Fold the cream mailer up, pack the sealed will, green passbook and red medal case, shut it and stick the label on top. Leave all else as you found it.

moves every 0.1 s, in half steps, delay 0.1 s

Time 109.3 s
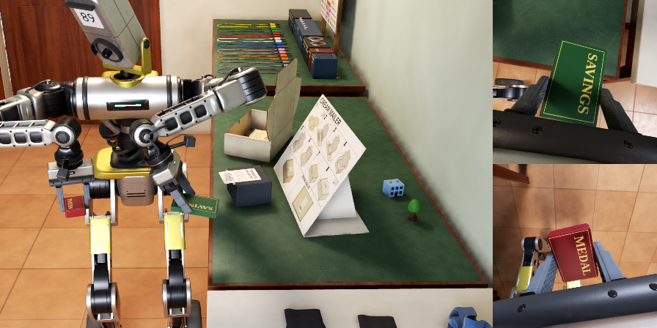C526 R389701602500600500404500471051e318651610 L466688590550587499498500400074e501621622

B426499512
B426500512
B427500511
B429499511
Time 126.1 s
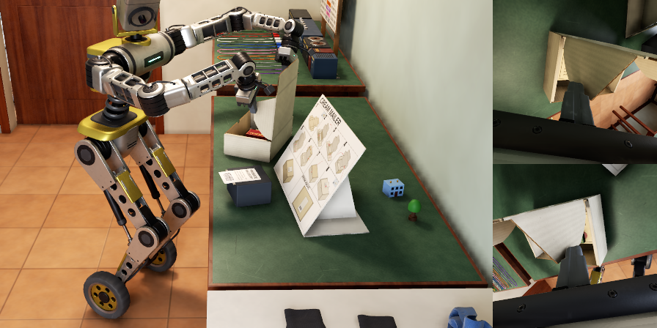C526 R510678714519587546466550420000e433652670 L542678789480587454466450420000e499635861

R516502459 L540502518
L515502505
hold
R500500500
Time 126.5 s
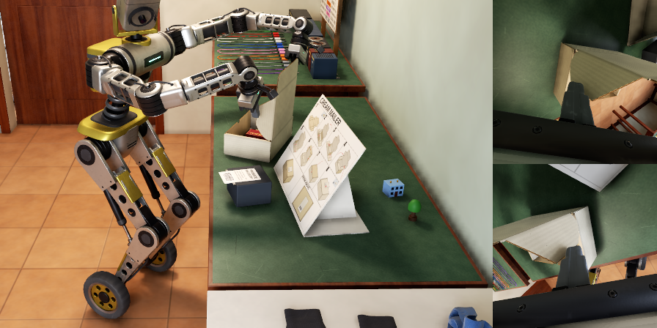C526 R513678707519587546466550420000e434651671 L549678793480586454466450420000e501636859

R506500501500502500500 L503500495500498500500
R537496507500510500500 L518496469500490500500
R566492519500516500500 L530492439500482500500
R564496542500514500500 L514496425500486500500
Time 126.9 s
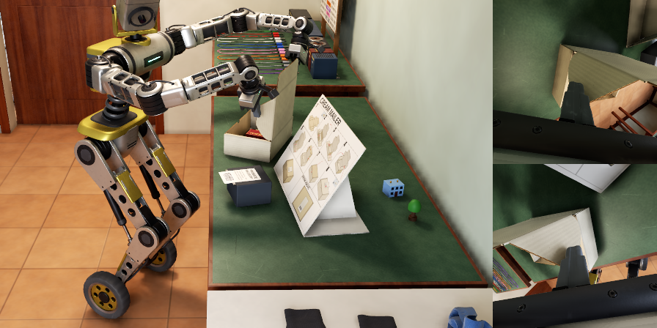C526 R518677708521586545463550422000e439649675 L551677788482586453470450419000e503635854

R543498559 L488498429
R522498551 L478498449e503488484
R507498537 L478498472
R481502531 L466500492
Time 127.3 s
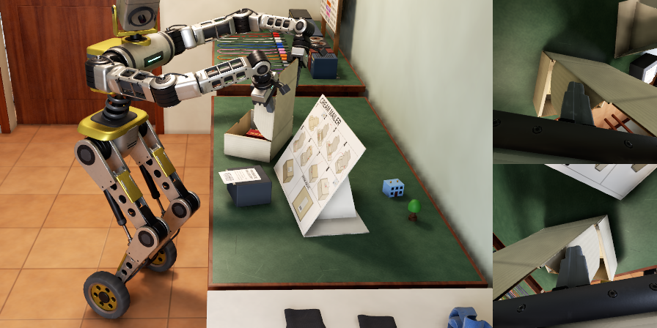C526 R526677717523587544459549423000e444648682 L550677776485587453474450417000e504633850

R455504534 L447504508
R439512539 L431512518
R432522543 L423522520
R431536542 L422536522
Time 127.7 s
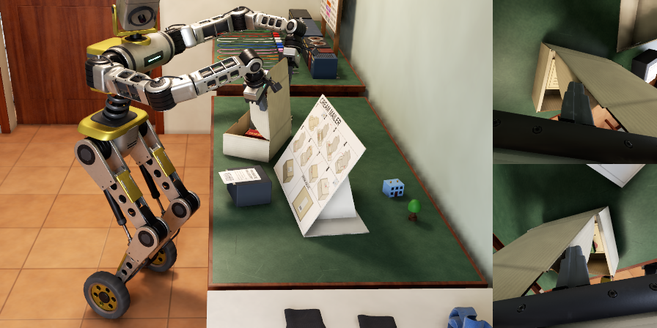C526 R516678722524587543459549423000e437652673 L540678780486587453474451417000e499635861

R431550542 L425550521
R437564538 L431564518e474524545
R446574534 L438574517e474520539
R457586528 L452584512
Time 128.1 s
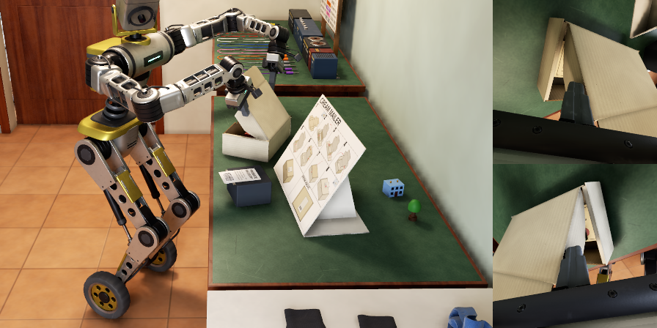C526 R502688727524587543459549423000e428659667 L526688786486587453474451417000e493639872

R467584517502496501500 L467584513
R473538482500488500500 L502548528499510502500
R474482452496482500500 L539508539499516502500
R472436462488488497500 L563490522496514503500
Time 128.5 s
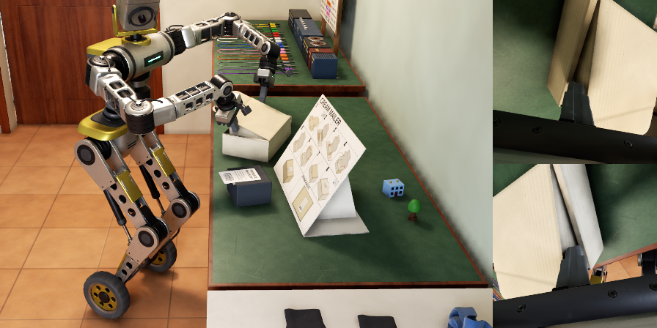C526 R496699726522587544463549421000e423662664 L524701791483587453470450419000e492643874

R467418495480496495500e495440488 L573490491495508502500
R462410515477500493500 L577492471495504502500
R461408516477502493500 L575494461495500502500e541494433
R464406520477502493500 L568496451494500504500e541496424
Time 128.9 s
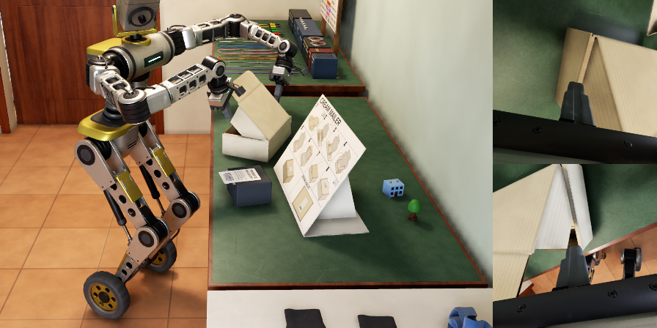C526 R488682725525592532468539414000e422649662 L539699788479584451467446422000e500643862

R467410526475502492500 L560498440495500502500
R482422547473504487500 L540502428496498500500
R497438565473504482500 L519504420
R516462581474504481500 L500506418498498499500
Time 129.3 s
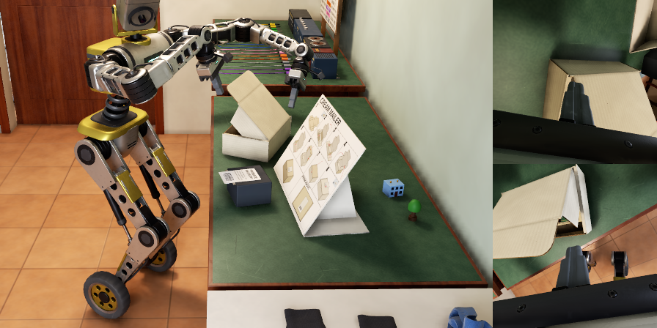C526 R483664733534593513468524409000e430634670 L550698775477582448468443424000e507644846

R530484588479504479500 L489508417e513498446
R539498593482504478500 L483510416500500500500
R541500594482504478500 L483508416
R540500595480504477500 L482510418
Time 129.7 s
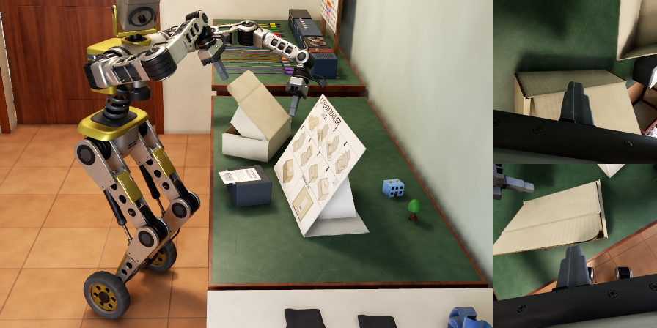C526 R490660752548588497468514406000e443625688 L547700757477582447468443424000e509644834

R537502589482504478500 L481508424
R522502555489502486500 L488504452
R509500518 L495502482
hold
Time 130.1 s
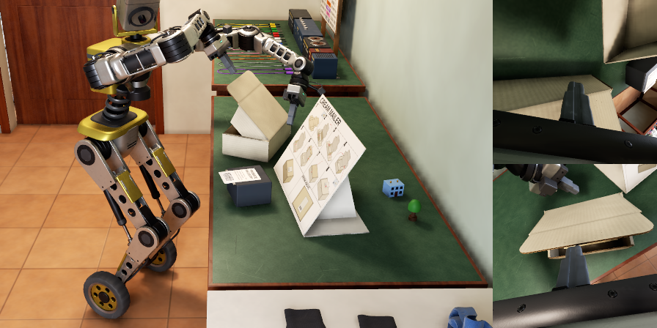C526 R495661766558580486467508406000e449620703 L544701744478582447468443424000e510645827

hold
hold
hold
R504512497499500497500 L484516501e499496511
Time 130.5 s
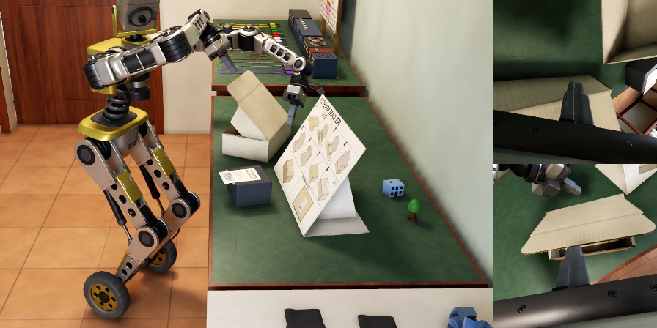C526 R496660766558580487467508406000e449620703 L544701744478582447468443424000e510645827

R508522493 L470532503
R508526493 L471536506
R506522496500498500500 L481532506
R496526503 L491518505
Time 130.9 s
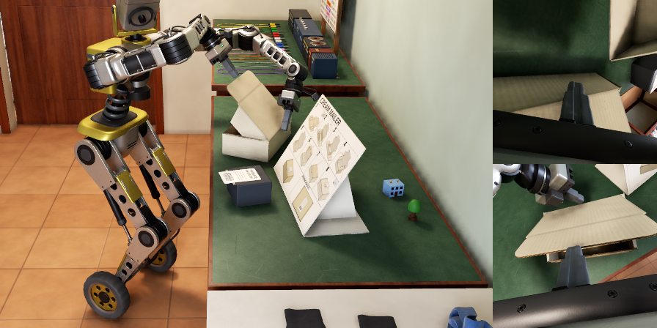C526 R497665765559580487467508406000e449623702 L539708745478582447468443424000e510646830

R486530506 L497506501
R484542506
R489550504
R497562501
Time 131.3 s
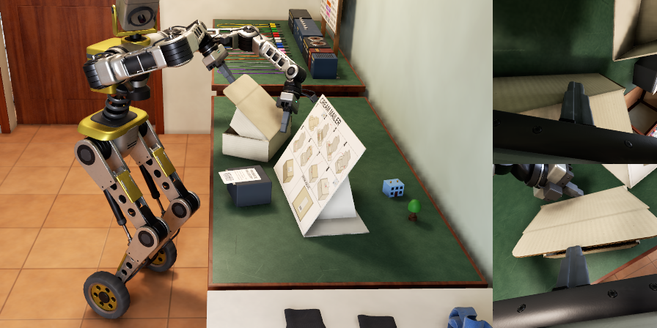C526 R493672767559579487468509406000e451625702 L539709745479582447468443424000e510647831

R509572495
R525576485
R537572478
R536556480
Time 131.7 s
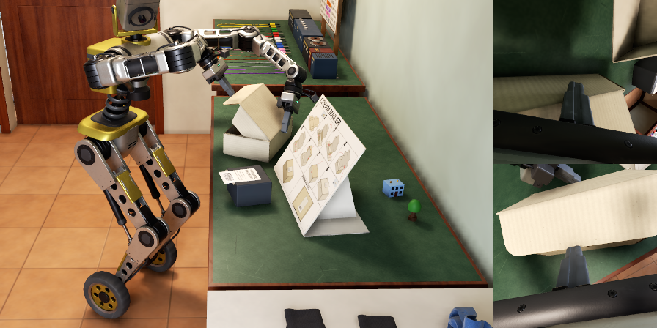C526 R496686766559580487468508406000e453632702 L540709745479582447468443424000e510647831

R533540483501500503500 L493500501
R523522489506496501500 L494488499
R510508494511492496500 L490472502499500502500
R501502498513492495500 L468444507494500504500
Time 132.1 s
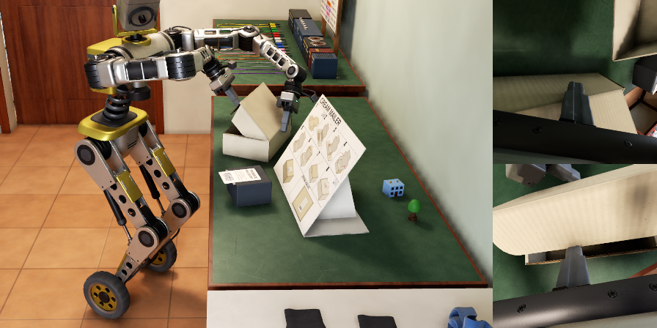C526 R500691764559580493471512405000e452636698 L539706745478582447469443424000e510646832

R500504500512492497500 L441426516491502505500e489462559
R500508500513492500500 L426422524488502505500e483460572
R501512498513492500500 L423428529488500507500e478470576
R502516496512492499500 L422438533e476474568
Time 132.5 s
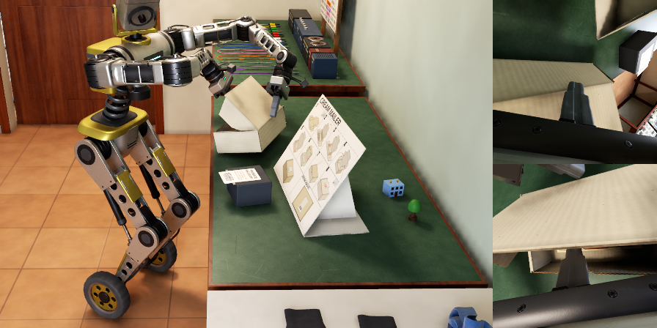C526 R500692764560580504477522405000e450639692 L525691749476577440471436429000e506638846

R500518500512494499500 L428448529496502503500e475474555
R500512500 L451470518499502502500e485486531
L480488508
R503500499500500500500 L496500503
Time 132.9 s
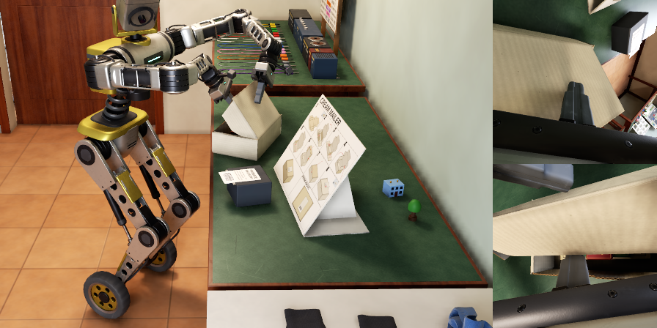C526 R499695764560579510480527406000e449642689 L515684754476575439471434430000e503635854

hold
R501502498
R496512500 L492508503
R490526502 L486512506
R489534504499500502500 L481518506
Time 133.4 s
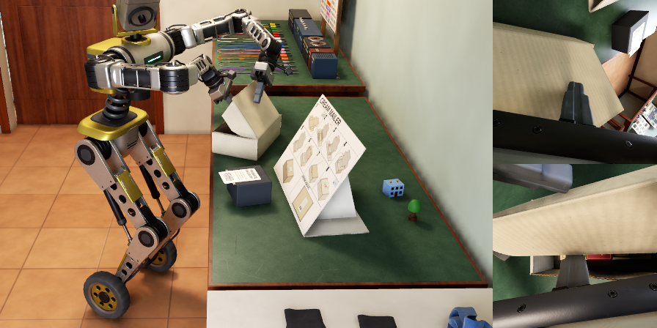C526 R499697764560579510480527406000e449643689 L514685754475575439471434431000e502635855

R489536504498502504500 L483520507
R489532504498502504500 L483522507
R488526503 L486522506
R482506505499500502500 L488524507
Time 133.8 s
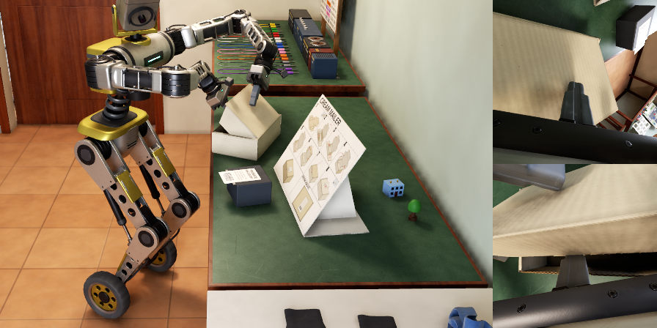C526 R496704765559581509478526406000e450647691 L510688755475575439471434431000e502637857

R479484506497502501500 L488522505
R487478505 L491520505
hold
hold
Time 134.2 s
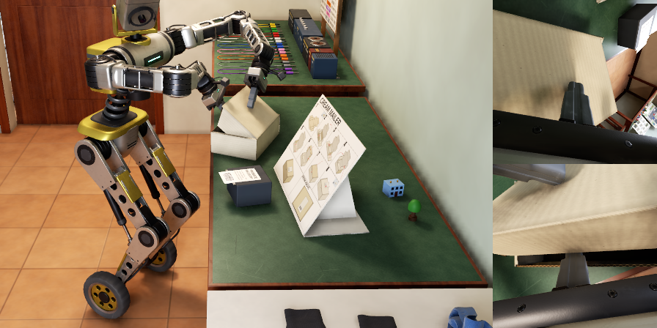C526 R492703766558581507477524406000e451645692 L509690756476575438471434431000e501637858

hold
hold
R495490482501500498500 L493514501
R487488467 L492514503
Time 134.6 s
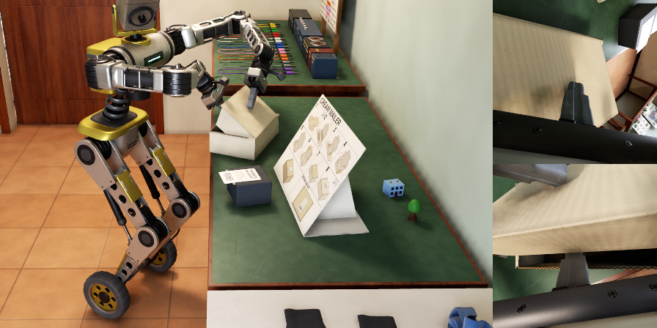C526 R492703765557581508478525406000e450645691 L509690756476575438471433431000e501637858

R482486455500502500500 L492514503
R482484455 L496514505
R479482456502500501500 L497516505
R479484461502500501500 L497516505
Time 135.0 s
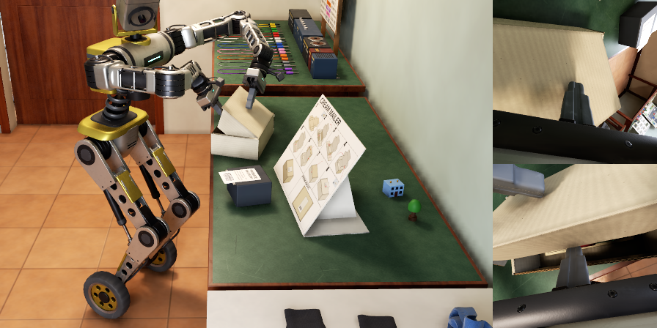C526 R487700757557582508477525406000e444643682 L508691756475575439471434431000e501638858

R486492478
R497496492
hold
hold
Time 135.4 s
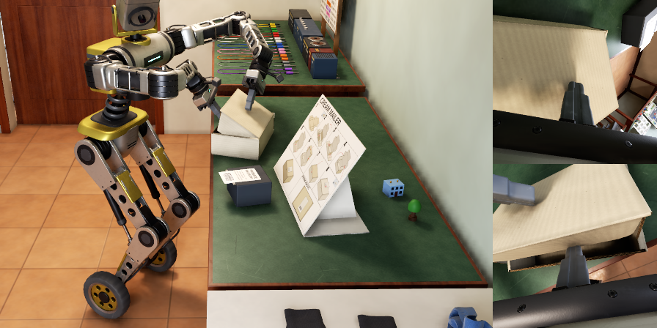C526 R485699754557582508477525406000e442643679 L507692756475575439471434431000e501638858

R501512498498496499500 L496514503
R500524500497492496500 L492526503
R495520502499490497500 L491532505
R484506501500492500500 L492530503
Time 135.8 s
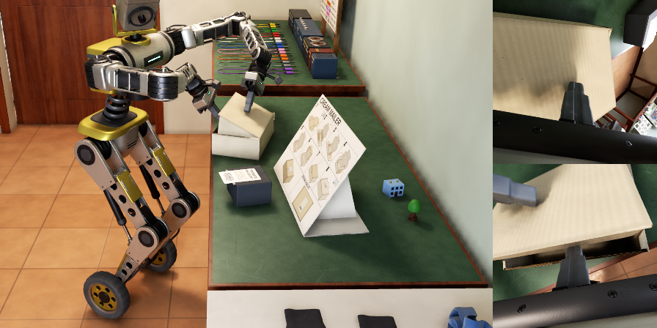C526 R484702754557581510482525405000e441645678 L506695757475575439471434431000e501639859

R458488491503492508500 L494530504
R436474476503492517500 L496530503
R442474459503496526500 L496530503e503504495
R461478448500500531500 L499532502e504506491
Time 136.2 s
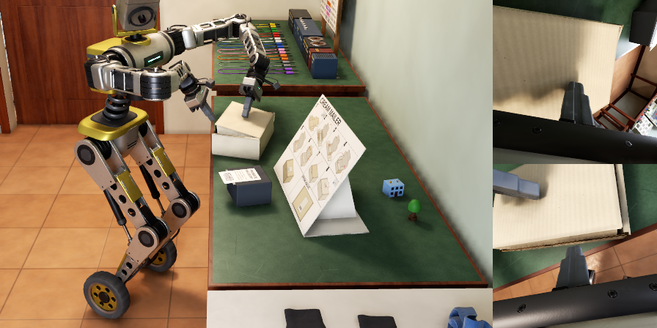C526 R474698749548587514484525404000e434641671 L504701757475575439471434431000e502641858

R474482443499504533500 L502530501e504504491
R480482446500504531500 L504526502e504506491
R488488465500502522500 L504516500e503504495
R495496487 L504506502503500499500e502502496
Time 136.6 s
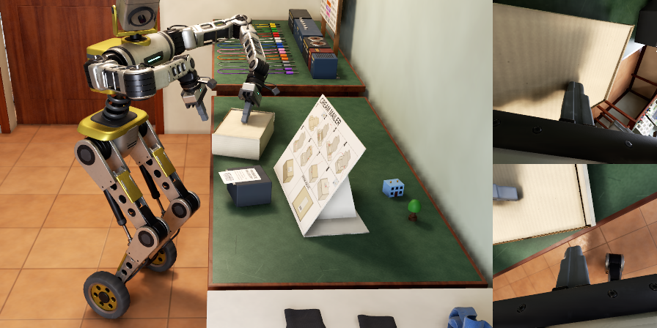C526 R470695739529595514477521405000e425637665 L504705757475575439471434431000e502642858

L506488510508500497500
L511468519512500495500
L512452521512500493500
L508450520512500495500
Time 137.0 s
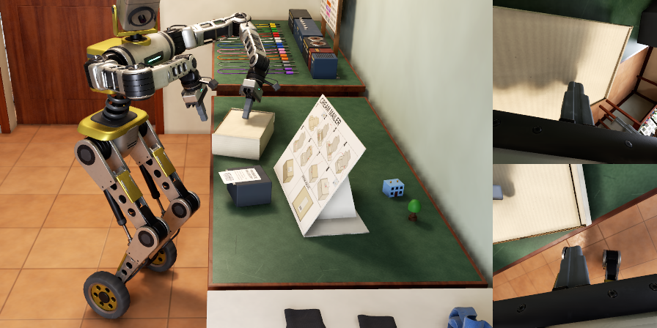C526 R470695739528595513477520405000e425637665 L506699760477580444469439427000e501638859

L505468512508500497500
hold
hold
hold
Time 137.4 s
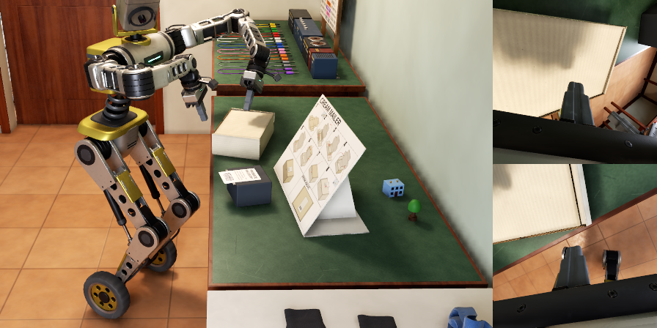C526 R470695738528595513477520405000e425637665 L506695762478582447468443425000e500636860

R501502461510510498540 L509502518497500501500
R503506421519522498500 L518506536495500502500
R503508403525528499500 L521506544494500504500
R504506404524528496500 L521508544494500504500e480516537
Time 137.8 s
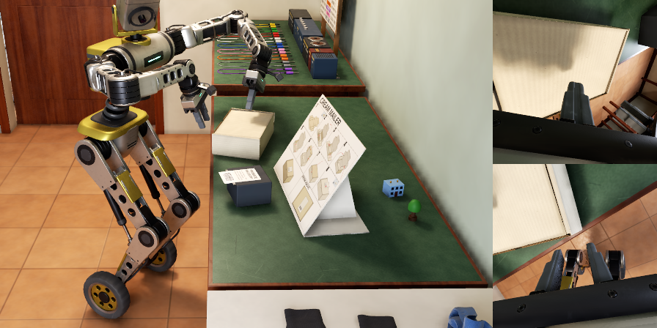C526 R470696725531593520465531412040e409643657 L509696768477580444469440426000e498639865

R505506402522528495500 L524508543494500504500e480510532
R505506402522528495500 L524506543495500502500
R507506403523528494500 L524506543495500502500
R506506405522528491500 L520508541494500504500
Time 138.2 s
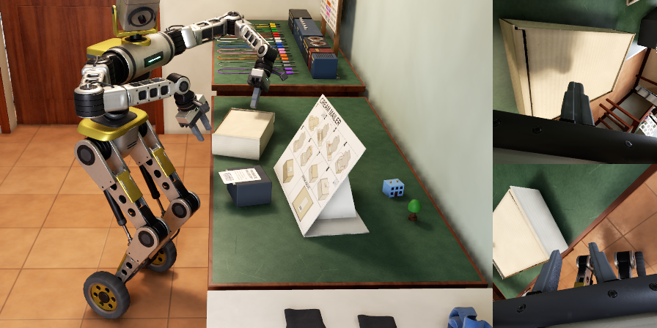C526 R471697705540587529450547427040e387649652 L514697777475577441470436429000e493642872

R506506405520528490500 L512506526
R508504406519528489500
R508504406520528487500
R508504406520528487500 L500500500
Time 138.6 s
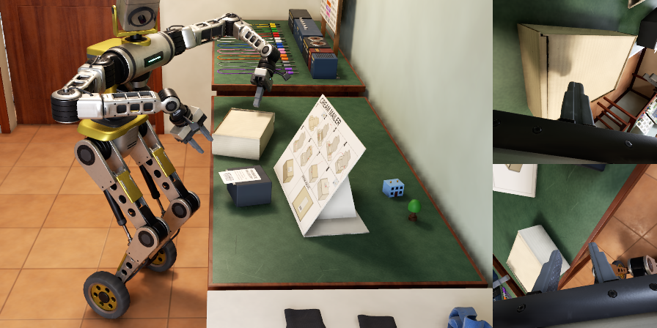C526 R473698685553578532442561447040e373651653 L516698780474575440471434430000e492644874

R507504408518528486500
R506502410516528486500
R505502411515528483500
R507502412515530483500
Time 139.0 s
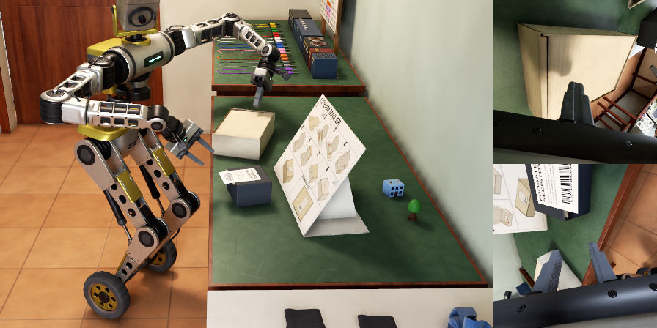C526 R474699665568568529440573468040e366653655 L516698781474575440471434430000e492643874

R508502415515530483500
R509502422512526484500
R506504452507516490500
R503502484
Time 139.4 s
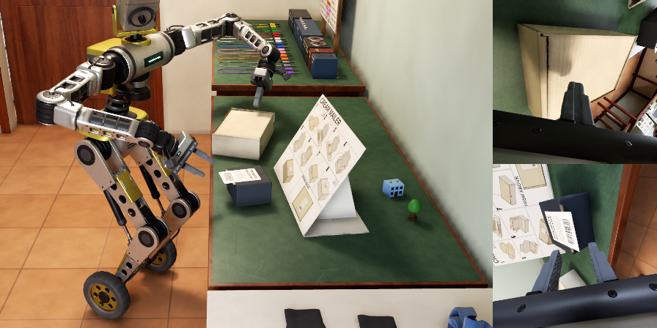C526 R476699650579558521444582485040e364654655 L516698780474576440471434430000e492643874

hold
hold
hold
hold
R528522507500502500500e529502492
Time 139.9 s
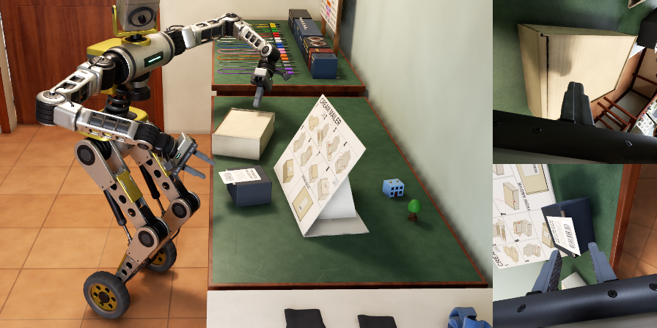C526 R476699650579558521444582485040e364654655 L516698780474575440471434430000e492643874

R556540512e555506487
R564534515
R552516512
R530506508
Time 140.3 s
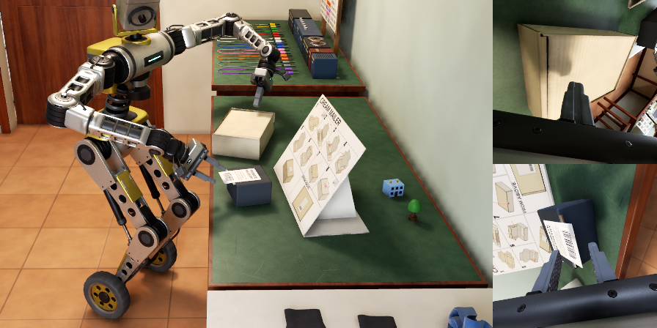C526 R487705652579558521444582486040e375655653 L516698780474576440471434430000e492643874

hold
hold
hold
hold
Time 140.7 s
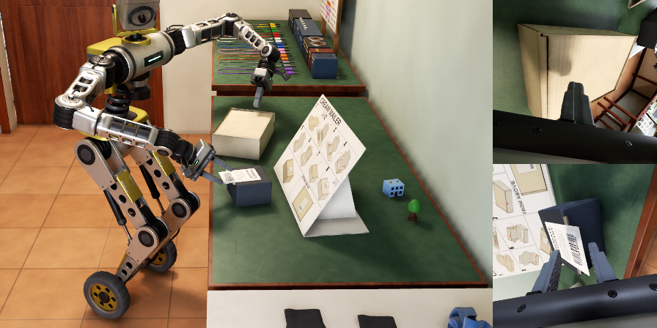C526 R489705653579558520444582486040e377655653 L516698780474576440471434430000e492643874

R500500500500500500460
hold
hold
R508496502499500497500
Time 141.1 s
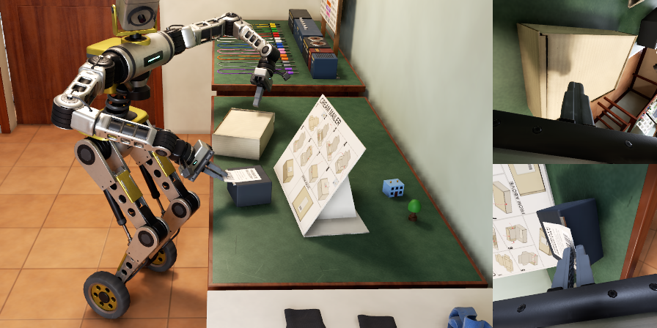C526 R489703653580556520446583486000e376655653 L516697781475575440471434430000e492643874

R498514499 L503502499500500500500
R487478496
R474434494 L501500498
R462406499
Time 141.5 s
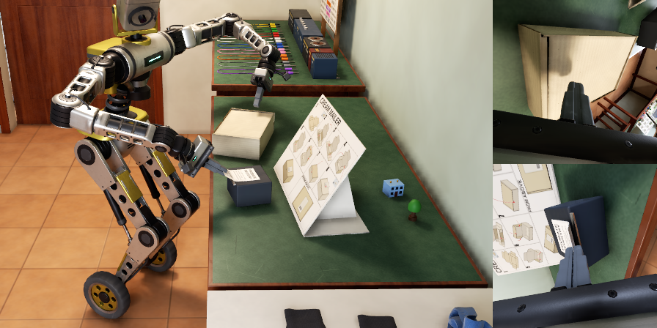C526 R486697652580557520445582486000e372653653 L516698780475575440471434430000e492643874

R462416515
R486444551
R513468587499500502500
R531484604499502502500
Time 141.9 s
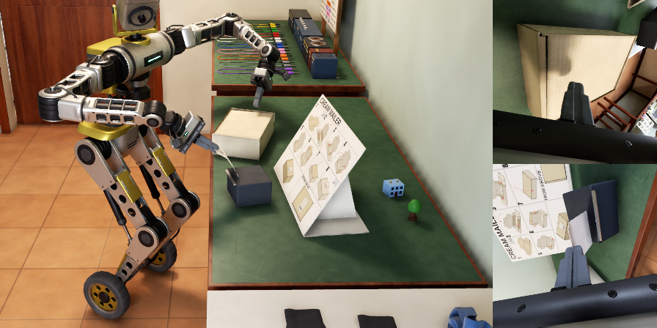C526 R483684662579558520444582485000e367650654 L516698780475575439471434430000e492643874

R533490605500504504500
R531490604500506504500e555486493
R531490604500506504500e568482493
R529488605499508506500e576480495
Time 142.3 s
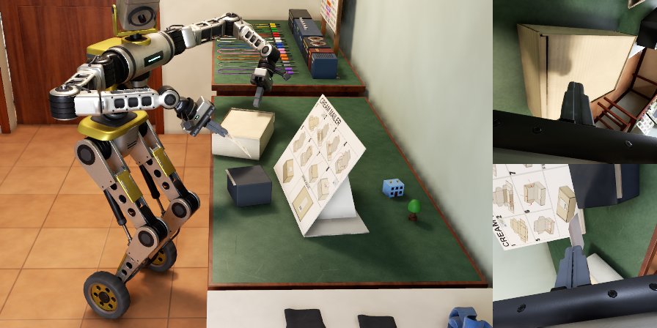C526 R490682685578560517441580487000e379648652 L516698780475575440471434430000e492643874

R528486603500512509500
R528484603499514511500
R528484603499514511500
R528486603500518513500
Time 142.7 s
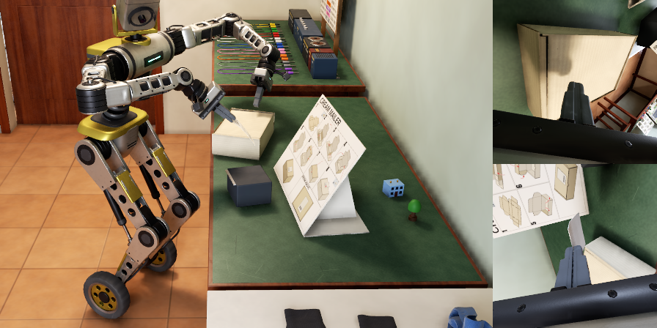C526 R496679707574566509434575491000e401643654 L516698780475576440471434430000e492643874

R526488602501520516500e629460550
R525492604500522518500e629454568
R525494604499524520500 L500504500
R525498604501526521500 L498522499
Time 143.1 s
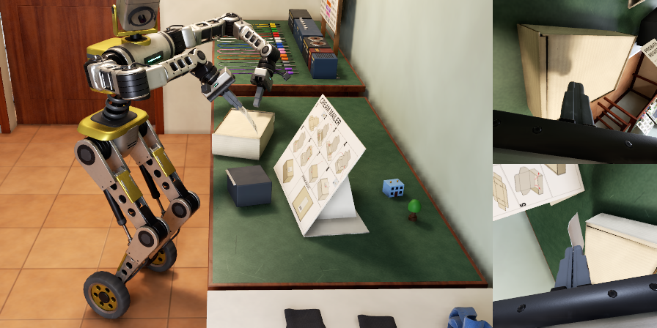C526 R501677728566575497425566503000e428635668 L516698780475576440471434430000e492643874

R525504604502526523500 L499540497
R525512604504526524500 L499538497
R522518595505526522500 L500524500
R512512562503516512500 L500510500
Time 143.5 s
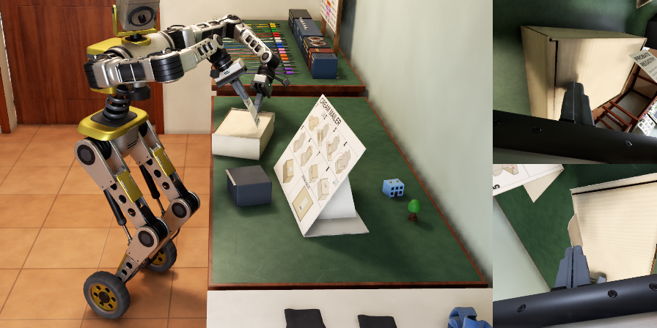C526 R507679750550586487417552520000e448632691 L516704780474575439471434431000e493645873

hold
hold
R501500498
hold
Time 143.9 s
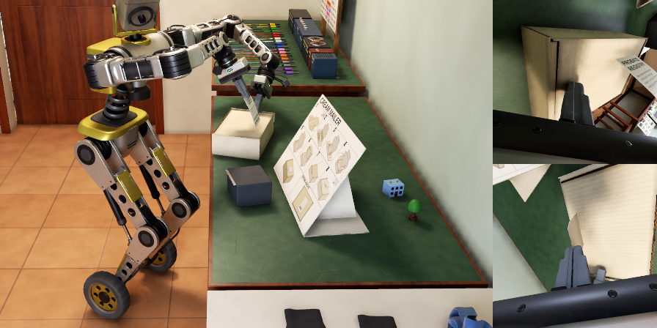C526 R507679753549586487416550522000e450632695 L516705780475575439471434431000e493645873

R500502500502500501500
R488516503
R467544508
R454566513
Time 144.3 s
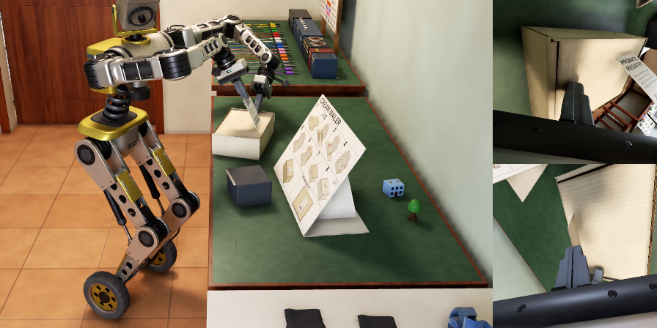C526 R504683754548587487416550522000e450633694 L516705780475575439471434431000e493645873

R456576512
R466570510
R479560507
R489540504
